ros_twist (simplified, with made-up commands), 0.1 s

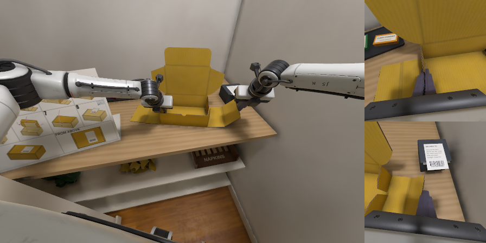R 673 -151 913, 47 6 -88, 13 -99 0, 0. L 629 227 870, 59 8 -81, 13 -99 0, 3. Base. Head 13 45. Camera 148 17 1296, 69 16 -71, 22 -98 0

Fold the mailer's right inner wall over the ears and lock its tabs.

right_twist: {linear: {x: -0.008, y: 0.081, z: 0.108}, angular: {x: 0.00, y: 0.00, z: 0.00}}
right_gripper: {position: 0.000}
left_twist: {linear: {x: 0.000, y: 0.000, z: 0.000}, angular: {x: 0.00, y: 0.00, z: 0.00}}
left_gripper: {position: 0.000}
cmd_vel: {linear: {x: 0.000, y: 0.000}, angular: {z: 0.00}}
head: {pan: 0.00, tilt: 0.00}
